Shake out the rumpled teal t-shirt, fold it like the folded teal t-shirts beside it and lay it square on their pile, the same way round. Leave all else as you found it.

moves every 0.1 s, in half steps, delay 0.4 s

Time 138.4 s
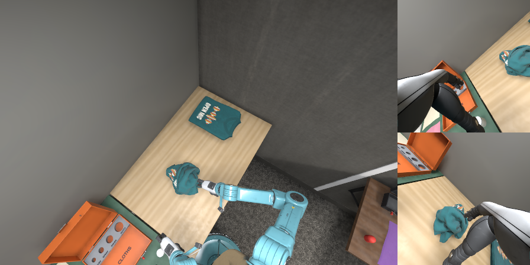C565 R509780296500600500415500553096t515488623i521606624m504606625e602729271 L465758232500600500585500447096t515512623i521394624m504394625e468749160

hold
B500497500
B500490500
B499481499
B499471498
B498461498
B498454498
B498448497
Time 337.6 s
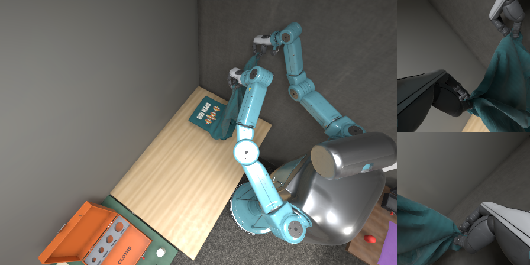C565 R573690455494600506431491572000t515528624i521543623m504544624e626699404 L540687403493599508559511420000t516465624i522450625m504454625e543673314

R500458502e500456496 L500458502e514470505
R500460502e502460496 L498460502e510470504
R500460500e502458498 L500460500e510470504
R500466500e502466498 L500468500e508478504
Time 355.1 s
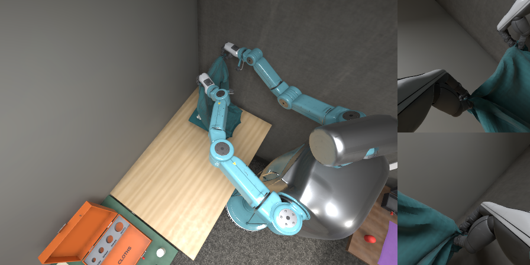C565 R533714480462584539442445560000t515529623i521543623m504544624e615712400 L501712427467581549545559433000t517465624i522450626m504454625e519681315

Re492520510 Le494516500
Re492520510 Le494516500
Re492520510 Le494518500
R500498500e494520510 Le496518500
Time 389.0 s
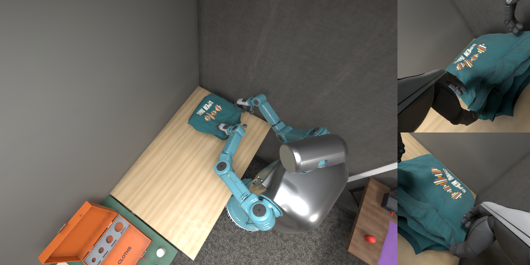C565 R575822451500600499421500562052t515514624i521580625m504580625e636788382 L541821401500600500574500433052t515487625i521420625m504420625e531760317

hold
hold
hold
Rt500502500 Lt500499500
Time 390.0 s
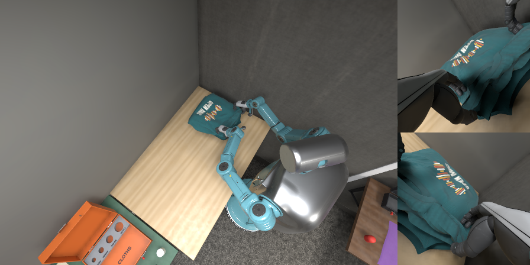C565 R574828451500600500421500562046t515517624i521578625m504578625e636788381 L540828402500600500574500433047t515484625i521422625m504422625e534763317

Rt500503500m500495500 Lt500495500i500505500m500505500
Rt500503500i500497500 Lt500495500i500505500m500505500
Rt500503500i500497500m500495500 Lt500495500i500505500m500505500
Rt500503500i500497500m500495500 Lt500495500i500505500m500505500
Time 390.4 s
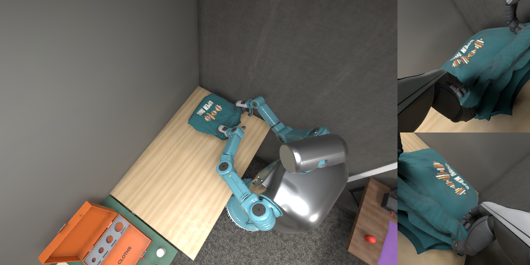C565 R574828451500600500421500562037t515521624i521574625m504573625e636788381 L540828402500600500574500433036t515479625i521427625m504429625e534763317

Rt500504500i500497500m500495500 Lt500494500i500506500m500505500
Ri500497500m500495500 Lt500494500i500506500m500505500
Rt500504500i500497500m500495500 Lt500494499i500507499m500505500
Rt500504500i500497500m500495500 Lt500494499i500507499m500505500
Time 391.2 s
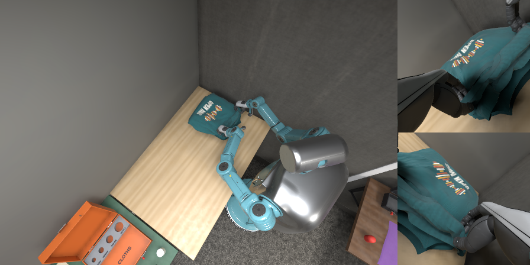C565 R574828451500600500421500562021t515529624i521567625m504562625e636788381 L540828402500600500574500433014t515468625i521438626m504441625e534763317

Rt499504500m500494499 Lt500493499i500508499m500506499
Rt499504500i500496500m500494499 Lt500492499i500510498m500506499
Rt500505500i500496500m500495500 Lt500492499i500506498m500503499
Rt500505500i500496500m500495500 Lt502479492i498515494m500505497
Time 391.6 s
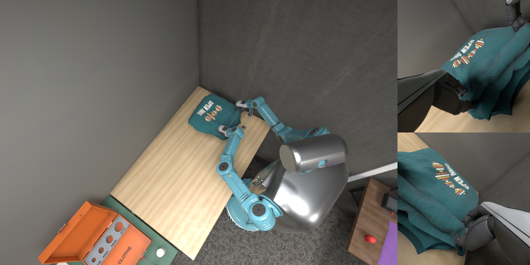C565 R574828451500600500421500562012t516533624i521564625m504556626e636788381 L540828402500600500574500433005t515464625i521443626m504446626e534763317

Rt500506499i500496500m500495499 Lt504463482i497525488m501511493
Rt500508499i500496500 Lt506455473i496531483m501515491
Rt500503499i500495500m500497499
Ri500495500
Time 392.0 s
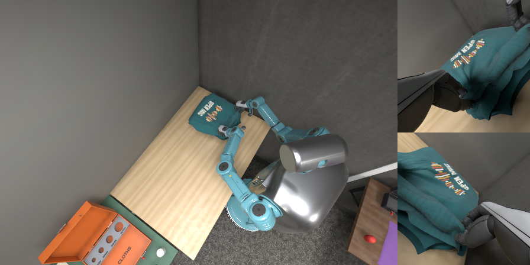C565 R574828451500600500421500562004t515536625i521559625m504551626e636788381 L540828402500600500574500433000t515463626i522446626m504450626e534763317

Ri500494500
Ri500494499
Rt500505499i500494499 Lm500515491
Rt502521493i498488495m501491496
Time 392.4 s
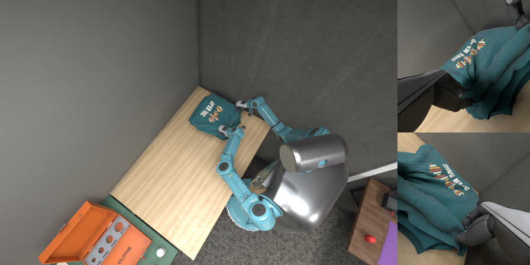C565 R574828451500600500421500562002t515536626i521555626m504551627e636788381 L540828402500600500574500433000t515460625i522448626m505450625e534762317

Rt504536483i497479489m501486492
Rt506546474i497474484m502482489 Lt506458475
Rm501482489
Ri497474485
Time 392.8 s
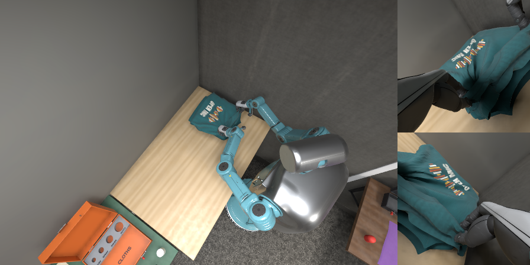C565 R574828451500600500421500562001t515535626i522551626m504551627e636788381 L540828402500600500574500433000t515460625i522448626m505450625e534763317

Rt506544475
hold
hold
hold
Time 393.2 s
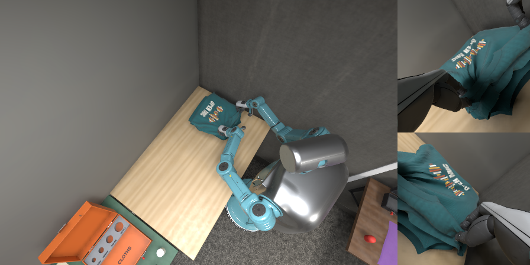C565 R574828451500600500421500562000t516537625i521549625m504549627e636788381 L540828402500600500574500433000t515459625i522447626m504450625e534762317

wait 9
R498482502 L500484502
R496464502 L498466502
R496456504 L496458502
R496456504 L494458502
R496458504 L496458504e484478505
R496456504 L496458504
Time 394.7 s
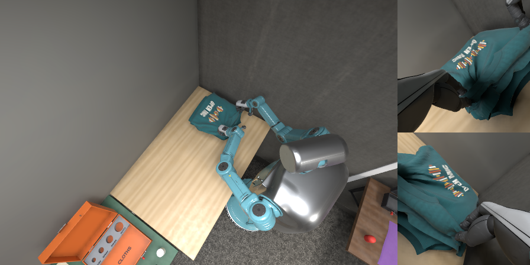C565 R574826451500600500421500562000t516538625i521550625m504549626e636788381 L540825402500600500574500433000t515459625i522448626m504450625e534762317

R496456504 L496458502
R496460504 L496460502e486476505
R496474502 L498476502e490480506
hold
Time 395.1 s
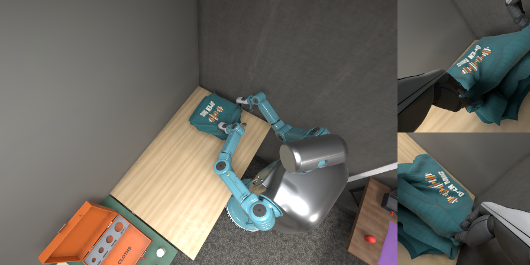C565 R573816452500600500421500562000t516538625i521550625m504549626e635787384 L539816403500600500574500433000t515458625i522448626m504450625e530759318

L500500500
hold
hold
hold
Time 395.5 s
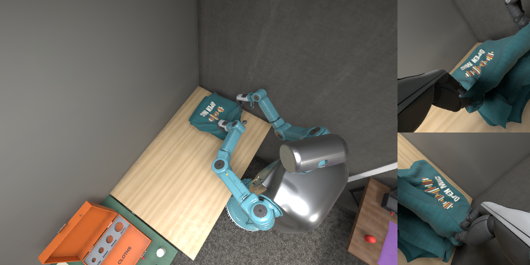C565 R572810452500600500421500562000t516538625i521550625m504549626e634785386 L538810403500600500574500433000t515458625i522448626m504450625e528754319

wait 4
R490478508504502504500 L490478506504502504500
R481456515508504508500 L479456511508504508500
R475444517510504510500e478490507 L475446513510504510500
R475446517510502510500 L475446513510504510500
R475446517510504510500 L475446515510504510500
R477448517510504510500 L475446515510504508500e478462501
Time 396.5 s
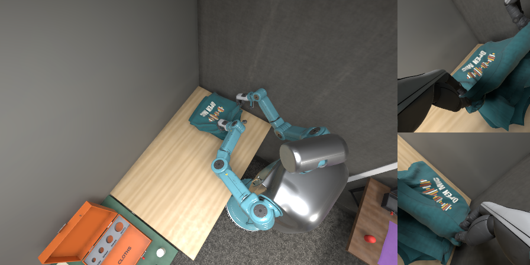C565 R570807454498600501422497563000t516538625i521550625m504549626e633785386 L537807404498600502574503432000t515458624i522448626m504451625e527754319

R475446517510504510500 L477446513510504508500e476454503
R475446517510504510500 L475446513510502510500e480460501
R475448517509504512500 L475448513510502510500e484472497
R477446517509504512500e501484520 L475448513512504511500
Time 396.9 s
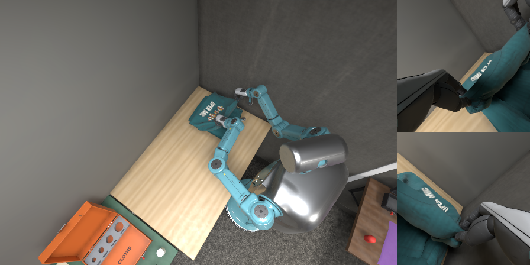C565 R565795457490599508424487564000t516538625i521550625m504549626e629782388 L531795407491599509571513431000t515458624i522448626m504451625e523749318

R479444513513504513500e507488518 L477446511513506513500
R483444511515504515500 L481444511515504515500e486490491
R484444509517504517500 L483442511517504515500e486490491
R484444509517504519500 L484444509517504515500
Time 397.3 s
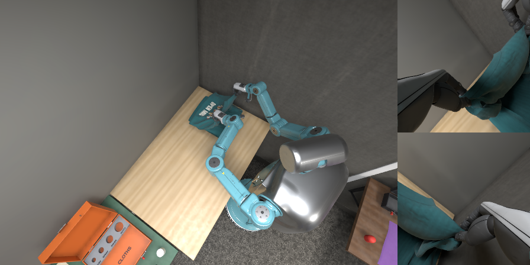C565 R559783461482597515428476565000t516538625i521550625m504549626e625779391 L526783410484597517568523431000t515458624i522448626m504451625e519741319

R484444509517504517500 L482444509519504517500
R483444511515506517500 L482444509519506517500
R482444509515506517500e502490510 L482444509517506515500
R484444509517504517500e509490512 L484444509517504515500
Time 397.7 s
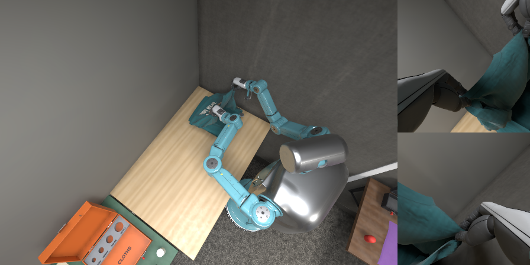C565 R555771464472592527433461564000t516538625i521550625m504549626e625777393 L521771413474592528562538432000t515458624i522448626m504451625e515738317

R494444504515502515500e504494508 L494444504515502513500
R504444498513502513500e498496504 L502444496514502511500
R506442494512502511500 L506442494514502511500
R506446494512502511500 L508446494512502509500
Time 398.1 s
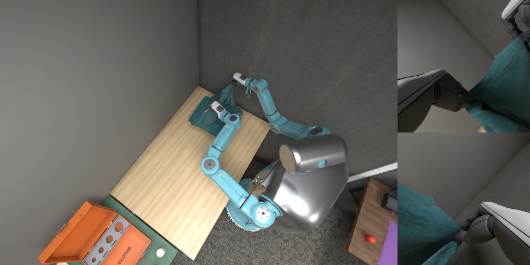C565 R551759467462584539441446561000t516538625i521550625m504549626e623776394 L517759415465584541555554436000t515458624i522448626m504451625e512734315

R506468496 L506468496508500506500
Ri496472484
L500500500500500500500
hold
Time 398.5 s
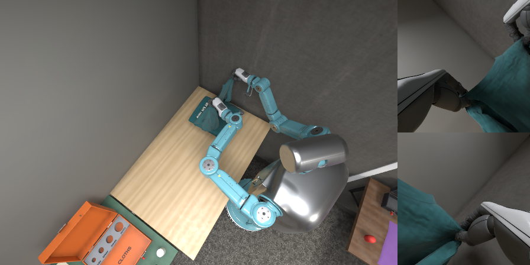C565 R551745467455575548448434555000t516538625i521550625m504549626e623774395 L517745415459576551548565442000t515458624i522448626m504451625e510730314

R500500500t506543475 L500500500
hold
R500496500 L500496500
R502476498506500504500 L502478498504502504500e496484498
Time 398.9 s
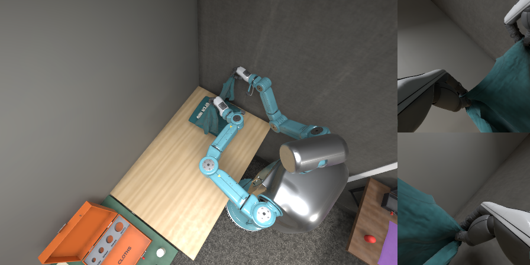C565 R551744466454575548449434555000t516538625i522550625m504549626e623774395 L518744415458575552548567443000t515458624i522448626m504451625e510729314

R506454494510502508500 L506454494510502508500e494476498
R508444494512502511500 L508444492514502511500e496476500
R508444494512502511500 L508442494514502509500
R508442494512502511500 L506442496512500509500
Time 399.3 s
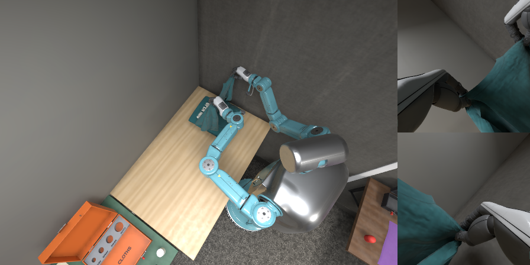C565 R551743466454574549449433554000t516538625i522550625m504549626e623774395 L518743415458574552547567443000t515458624i522448626m504451625e510729314

R508444494512500511500 L508444494512500511500
R508444494511500513500 L508444494514502511500
R506448496512502511500 L506448494512502509500
R502466496508502506500 L504468496508502506500e498482498
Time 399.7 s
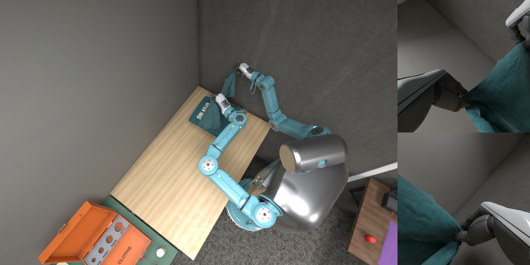C565 R553731466450566555455425549000t516538625i522550625m504549626e622773396 L519731414454566559542575448000t515458624i522448626m504451625e509724313

hold
L500498500
hold
hold
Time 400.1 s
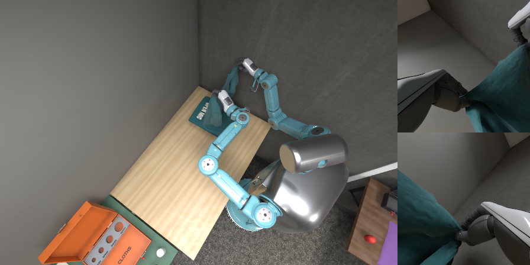C565 R554719465446558561462418543000t516539625i522550625m504549626e621771398 L520719413450558564536581454000t515458624i522449626m504451625e508721313

hold
hold
hold
hold
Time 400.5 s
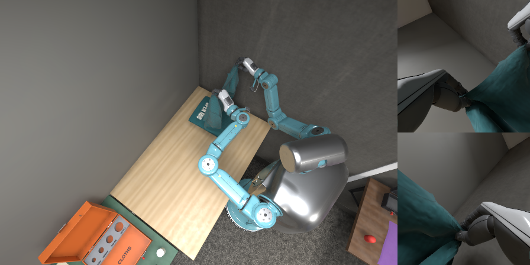C565 R554719465445557561462418543000t516539625i522550625m504549626e620770398 L520719413450557565535582455000t515458624i522449626m504451625e508719313

hold
hold
hold
hold
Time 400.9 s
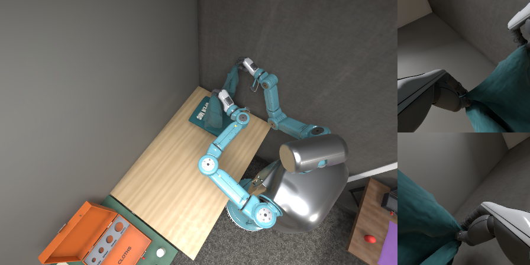C565 R554719465445557561462418543000t516539625i522550625m504549626e620770398 L520719413450557565535582455000t515458624i522449626m504451625e508719313

hold
R502498500
R502490500e506490502 L502492500e506524502
R502476498e510476502 L502476498e514544505
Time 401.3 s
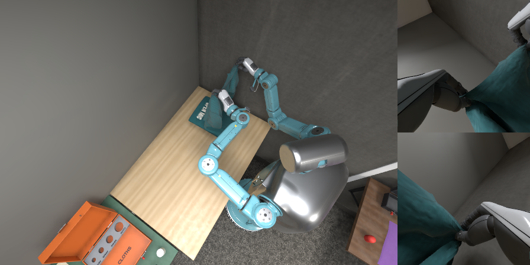C565 R554719465445557561462418543000t516539625i522550625m504549626e620770398 L520719413450557565535582455000t515458624i522449626m504451625e508719313

R502462498e510460500 L500462498e522542505
R502452498e510450502 L500452498e528528505
R500446500e508446504 L500446500e534516506
R500450500e506448502 L500450500e532506505
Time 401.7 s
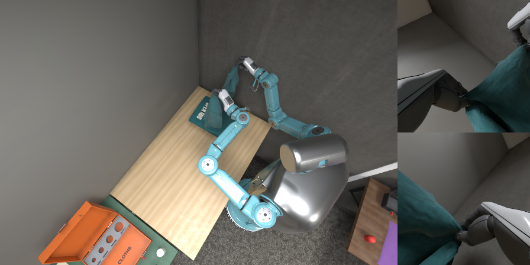C565 R554717465445557561462418543000t516539625i522550625m504549626e621770398 L521717413450557565535582455000t515458624i522449626m504451625e509721313

R500456500e506454498 L500456500e528496501
R500458500e506456498 L500458500e528492501
R500458500e506456498 L500458500e530492503
R500462500e506458498 L500462500e530492501
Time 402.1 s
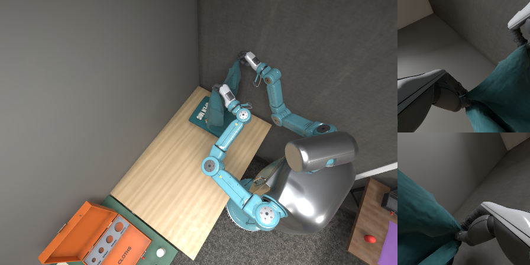C565 R555705464445557561462418543000t516539625i522550625m504549626e623757399 L521705413450558565535582454000t515458624i522449626m504451625e516728314

R498462500e508458498 L500462500e534494504
R498466500e508458498 L500464500e540496504
R500474502e510464494 L498474500e542500500
Re508480496 Le540512502
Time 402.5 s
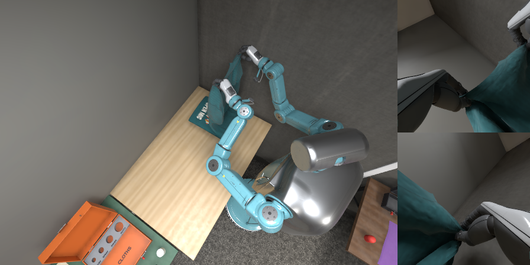C565 R555697464445557561462418543000t516539625i522550625m504549626e624749399 L521698413450557565535582455000t515458624i522449626m504451625e520726315

hold
hold
hold
hold
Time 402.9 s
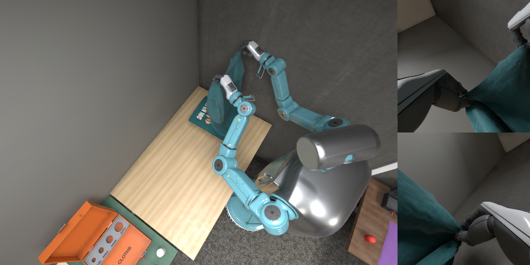C565 R554691465445557561462418543000t516539625i522550625m504549626e625741398 L520691413450557565535582455000t515458624i522449626m504451625e528725315

hold
hold
R500492500e502492502 L500492500e492484500
R500478498e504478502 L500478500e474456495
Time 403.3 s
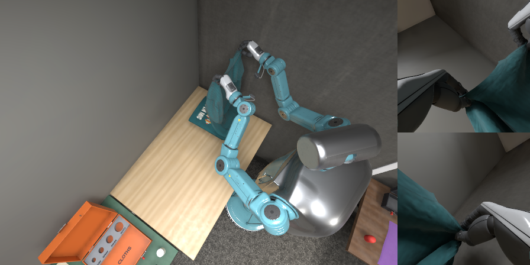C565 R554691465445557561462418543000t516539625i522550625m504549626e626740398 L520692413450557565535582455000t515458624i522449626m504451625e531727315

R500464498e504462500 L500464498e464430490
R500452498e502452500 L500452498e464414490
R500444498e500446504 L500444498e466406492
R500450500e502450502 L500450500e474416493
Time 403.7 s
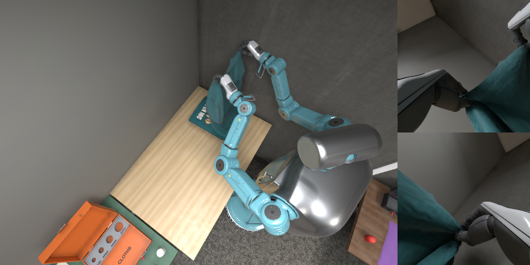C565 R554690465445557561462418543000t516539625i522550625m504549626e626740398 L520690413450557565535582455000t515458624i522449626m504451625e530726315

R500456500e504454500 L500456500e484428493
R500458500e504456498 L500458500e492438496
R500454500e502454500 L500454500e498446498
R500458500e502456500 L500458500e500454498
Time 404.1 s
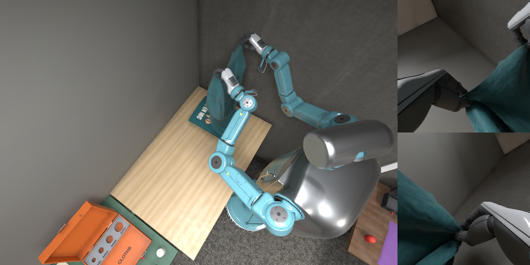C565 R554678464445557561462418543000t516539625i522550625m504549626e627727399 L521678413449557565535582455000t515458624i522449626m504451625e522705313

R500460500e502458498 L500460500e502458498
R500466502e504460496 L500464500e502460498
R500474500e506468496 L500474500e502466498
L500490500
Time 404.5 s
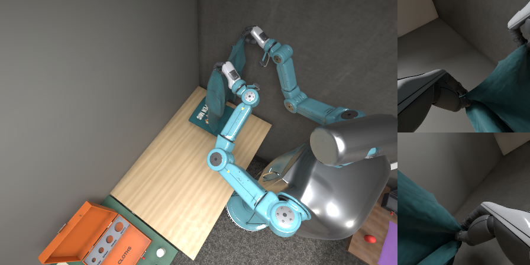C565 R554670464445557561462418543000t516539625i522550625m504549626e627720399 L520670413450557565535582455000t515458624i522449626m504451625e521695312

hold
R500500502
hold
hold
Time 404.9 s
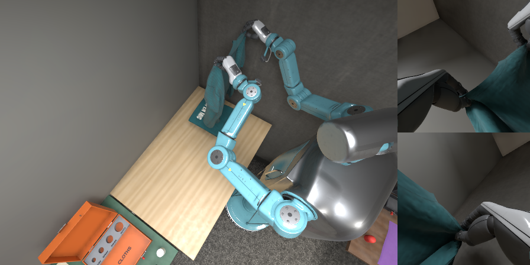C565 R554664464445557561462418543000t516539625i522550625m504549626e628712398 L520664413450557565535582455000t515458624i522449626m504451625e521687312

hold
hold
L500498500
hold
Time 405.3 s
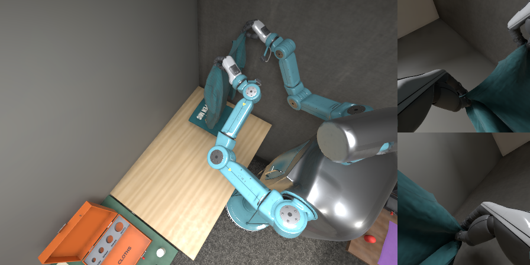C565 R554664465445557561462418543000t516539625i522550625m504549626e628711398 L520664413450557565535582455000t515458624i522449626m504451625e521687311

hold
hold
hold
hold
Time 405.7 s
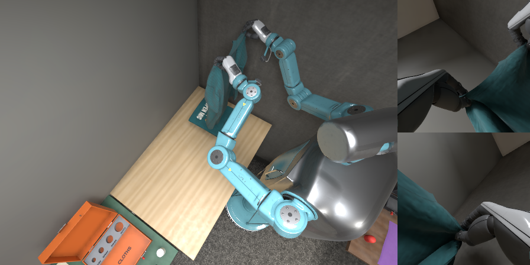C565 R554664465445557561462418543000t516539625i522550625m504549626e628711398 L520664413450557565535582455000t515458624i522449626m504451625e521686312

hold
hold
hold
hold
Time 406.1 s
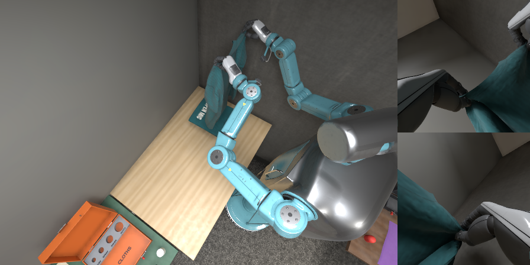C565 R554664465445557561462418543000t516539625i522550625m504549626e628711398 L520664413450557565535582455000t515458624i522449626m504451625e521686312

hold
hold
hold
hold
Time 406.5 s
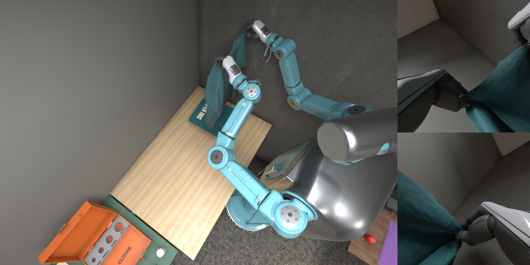C565 R554664465445557561462418543000t516539625i522550625m504549626e628711398 L520664413450557565535582455000t515458624i522449626m504451625e521686312

hold
hold
hold
hold
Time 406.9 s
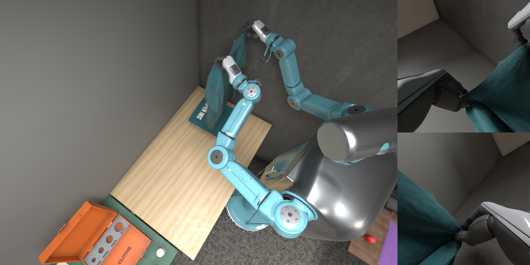C565 R554664465445557561462418543000t516539625i522550625m504549626e628711398 L520664413450557565535582455000t515458624i522449626m504451625e521686312

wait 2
B496504501
B489510504
B482517506
B476523508
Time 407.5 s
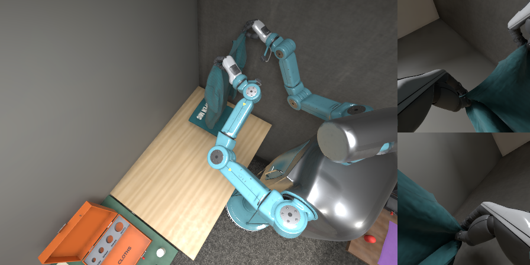C565 R554664465445557561462418543000t516539625i522550625m504549626e628711398 L520664413450557565535582455000t515458624i522449626m504451625e521686312

B471529510
B466534512
B461538514
B457541515
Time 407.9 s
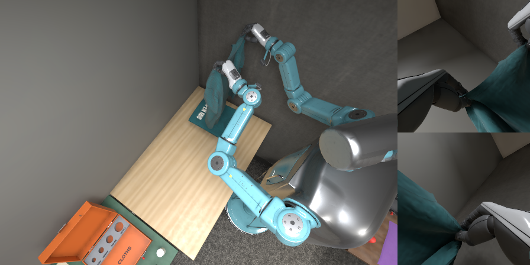C565 R552664457444557560461418543000t516539625i522550625m504549626e627711392 L519664405449557564536582455000t515458624i522449626m504451625e521686305

B455544515
B453546516
B452546517
B453545517
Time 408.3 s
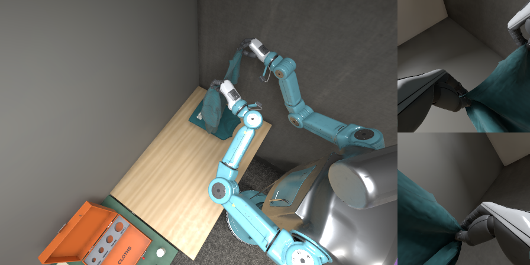C565 R546664431442557558460418541000t516539625i522550625m504549626e624711372 L515664378446557562537582457000t515458624i522449626m504451625e521686280

B454544516
B456543515
B460540514
B464535512
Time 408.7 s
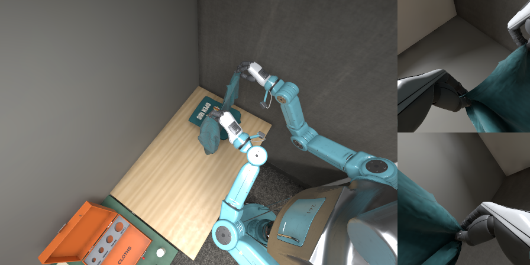C565 R540664393439557555458418538000t516539625i522550625m504549626e621711336 L512664338443557559540582459000t515458624i522448626m504451625e524686238

B468530511
B474526509
B480520507
B486513505
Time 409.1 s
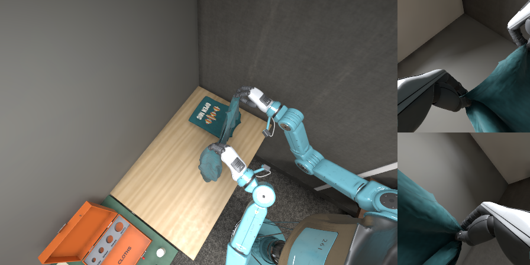C565 R537663367437557552456418537000t516539625i522550625m504549626e620711315 L512664311441557557541582461000t515458624i522448626m504451625e527686214

B493507503
hold
hold
hold
